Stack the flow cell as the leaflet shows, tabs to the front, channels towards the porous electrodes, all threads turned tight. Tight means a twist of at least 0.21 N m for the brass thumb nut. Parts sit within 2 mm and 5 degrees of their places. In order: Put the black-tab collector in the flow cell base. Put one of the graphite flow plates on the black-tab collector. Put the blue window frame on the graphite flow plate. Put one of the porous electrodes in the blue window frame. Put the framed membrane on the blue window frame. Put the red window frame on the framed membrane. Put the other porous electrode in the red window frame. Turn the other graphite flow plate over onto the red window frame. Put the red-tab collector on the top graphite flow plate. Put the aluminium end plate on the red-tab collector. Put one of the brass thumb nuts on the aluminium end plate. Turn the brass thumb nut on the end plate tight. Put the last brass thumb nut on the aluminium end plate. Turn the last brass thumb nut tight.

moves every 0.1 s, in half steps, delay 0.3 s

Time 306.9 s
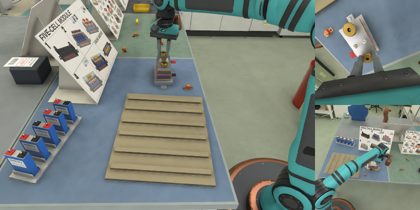C540 R511611467500600500410500544026

R502498498500630500500
R502498498500630500500
R502498498500622500500
R502498498500590500500
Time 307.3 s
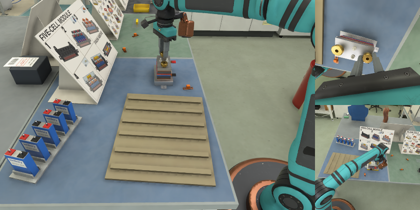C540 R511611468500600500467500594026

R502498498500550500500
R502498498500518500500
hold
hold
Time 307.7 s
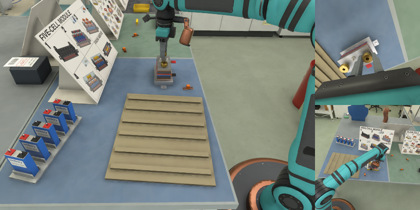C540 R511611468500600500529500596026

hold
hold
R502498498500496500510
R502498498500486500508
R502496498500450500500
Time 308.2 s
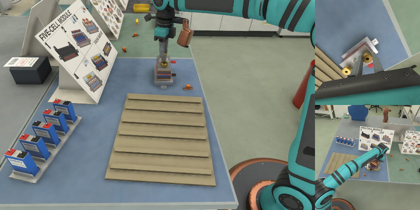C540 R511611468500600500537500593026

R502496498500410500500
R502496498500380500500
R502498498500372500500
R502498498500372500500
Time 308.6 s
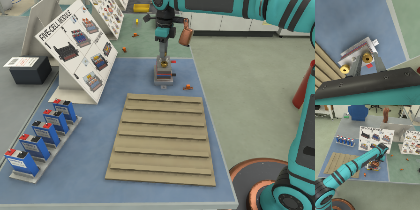C540 R511611468500600500513500599034

R502496498500372500500
R502496498500370500500
R502496498502370500500
R502498498502370500500
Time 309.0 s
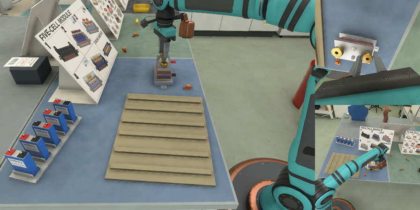C540 R511611468500600500439500579034

R502496498500372500500
R502496498500372500500
R502498498500372502500
R502498498500372502500
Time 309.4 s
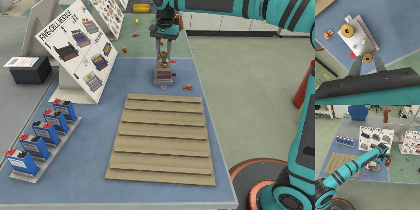C540 R511611468500600500401500512034

R502496498500372502500
R502496498500372500500
R502496498500370500500
R502498498500370500500
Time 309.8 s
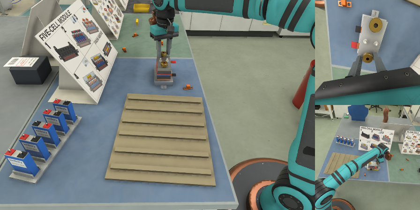C540 R511611468500600500421500438034

R502498498500370502500
R502498498500372502500
R502496498500372500500
R502496498500372500500
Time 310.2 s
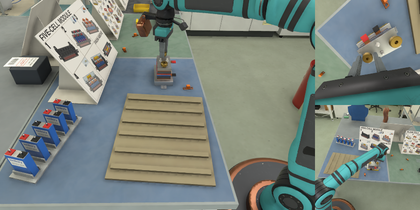C540 R511611468500600500489500401034

R502498498500372500500
R502498498500372500500
R502496498500372500500
R500496498500370500500
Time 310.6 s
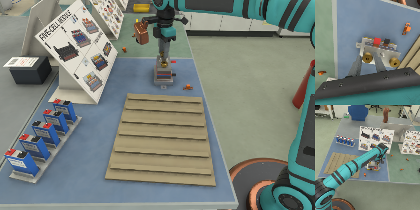C540 R511611468500600500562500422034

R502496498500370500500
R502498498500370500500
R502498498500378498500
R502498498500412498500
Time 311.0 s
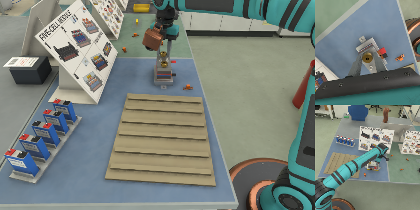C540 R510611468500600500599500489034

R502498498500450498485
R502496498500486500500
R502496498500510500500
R502496498500552500500
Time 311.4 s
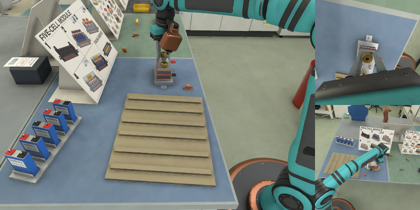C540 R511611468500600500589500546029

R502496498500592500500
R502496498500620500492
R502496498500628500500
R502496498500628500500
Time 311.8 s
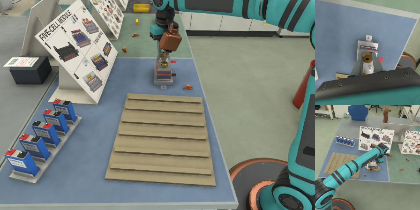C540 R511611468500600500597500524026

R502496498500628502500
R502496498502628502500
R502496498502628500500
R502496498502630500500
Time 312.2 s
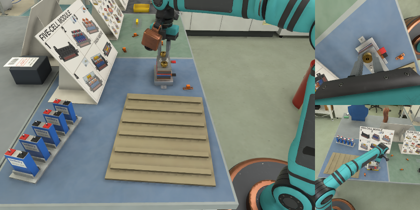C540 R511611468501600499586499449026

R502496498500630500500
R502496498500630500500
R502496498500628500500
R502496498502628500500
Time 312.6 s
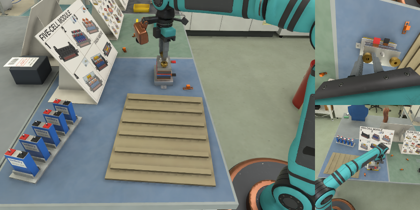C540 R511611468500600500524500403025

R502496498502628500500
R502496498502628500500
R502496498500630500500
R502496500500630500500
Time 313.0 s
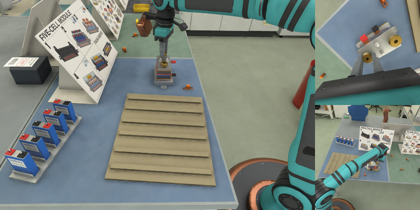C540 R511611467500600500448500414025

R502496500500630500500
R502496500500628500500
R502496498500628498500
R502496498500628498500
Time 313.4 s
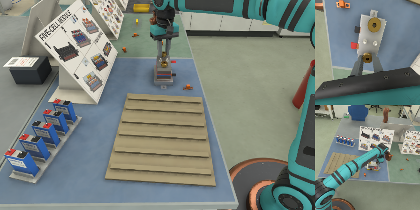C540 R511611467500600500403500477025

R502496498500628498500
R502496498500630500500
R502496498500630500500
R502496498500630500500
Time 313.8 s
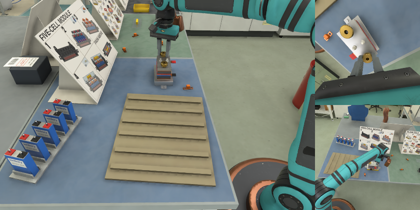C540 R511611467500600500415500552025

R502496498500628500500
R502496498500628500500
R502496498500622500500
R502496498500590500500
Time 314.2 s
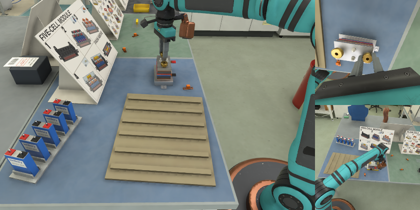C540 R511611468500600500468500595025

R502496498500552500500
hold
hold
hold
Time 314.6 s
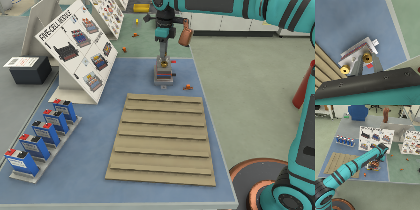C540 R511611468500600500535500594025

R502496498500496500510
R502496498500484500500
R502498498500448500500
R502498498500410500500
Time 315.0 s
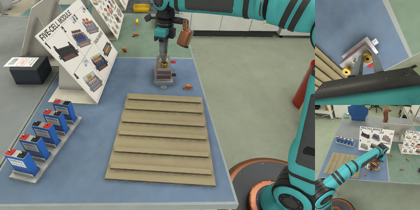C540 R511611468500600500537500593028

R502498498500382500500
R502496498500372500500
R502496498500370500500
R502496498500370500500
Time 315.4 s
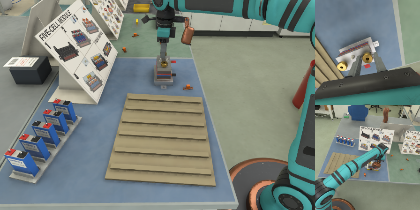C540 R511611468500600500493500600035

R502498498502372500500
R502498498502372500500
R502498498502372500500
R502496498500370500500
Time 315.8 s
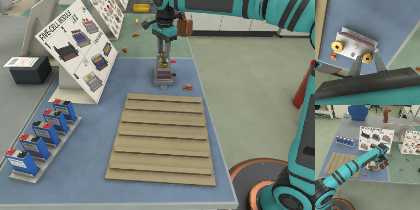C540 R511611468500600500424500565035

R502496498500370500500
R502496498500372500500
R502498498500372502500
R502498498500372502500
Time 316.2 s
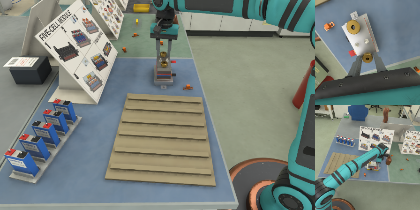C540 R511611468500600500400500502035

R502498498500372502500
R502496498500372500500
R502496498500372500500
R502496498500370500500
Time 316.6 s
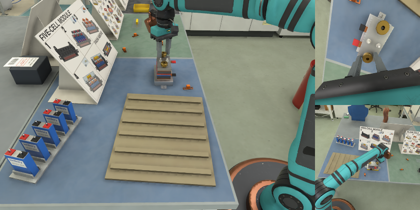C540 R511611468500600500435500424035

R502498498500370500500
R502498498500370500500
R502498498500372500500
R502496498500372500500
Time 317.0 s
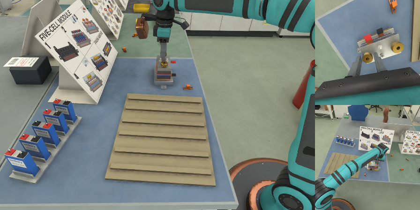C540 R511611468500600500508500400035

R502496498498372500500
R502496498498372500500
R500498498498372500500
R502498498500372500500
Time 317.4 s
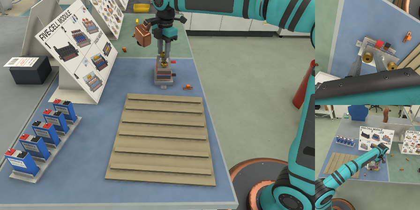C540 R511611467500600500576500436035

R502498498500370500500
R502496498500378500500
R502496498500410500500
R502496498500450500484
